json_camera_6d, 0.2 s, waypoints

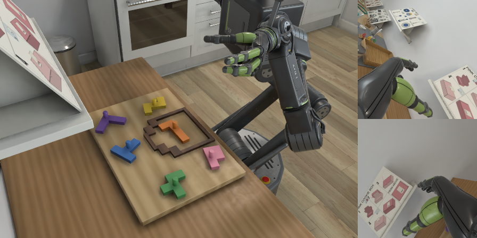R -111 -396 921, -29 58 -76, -96 -17 24, 96, tips 15 -12 123, 21 106 124, 4 106 125, -13 107 122, -28 104 102. L 83 -141 671, -96 12 -25, -27 -61 74, 96, tips 15 12 123, 24 -105 124, 6 -106 125, -10 -40 66, -22 -39 60. Camera 719, 1 -75 -66
{"right": {"position": [-0.111, -0.396, 0.921], "rotation": [-0.004, -0.798, -0.603, -0.956, -0.173, 0.236], "gripper": 0.096, "thumb": [0.015, -0.012, 0.123], "index": [0.021, 0.106, 0.124], "middle": [0.004, 0.106, 0.125], "ring": [-0.013, 0.107, 0.122], "little": [-0.028, 0.104, 0.102]}, "left": {"position": [0.083, -0.141, 0.671], "rotation": [0.069, -0.781, -0.621, -0.271, -0.614, 0.742], "gripper": 0.096, "thumb": [0.015, 0.012, 0.123], "index": [0.024, -0.105, 0.124], "middle": [0.006, -0.106, 0.125], "ring": [-0.010, -0.040, 0.066], "little": [-0.022, -0.039, 0.060]}}

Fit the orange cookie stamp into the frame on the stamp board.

{"right": {"position": [-0.112, -0.396, 0.921], "rotation": [-0.004, -0.798, -0.602, -0.956, -0.173, 0.236], "gripper": 0.096, "thumb": [0.015, -0.012, 0.123], "index": [0.021, 0.106, 0.124], "middle": [0.004, 0.106, 0.125], "ring": [-0.013, 0.107, 0.122], "little": [-0.028, 0.104, 0.102]}, "left": {"position": [0.061, -0.146, 0.685], "rotation": [0.014, -0.788, -0.616, -0.204, -0.605, 0.770], "gripper": 0.096, "thumb": [0.015, 0.012, 0.123], "index": [0.024, -0.105, 0.124], "middle": [0.005, -0.106, 0.125], "ring": [-0.010, -0.040, 0.066], "little": [-0.021, -0.039, 0.059]}}
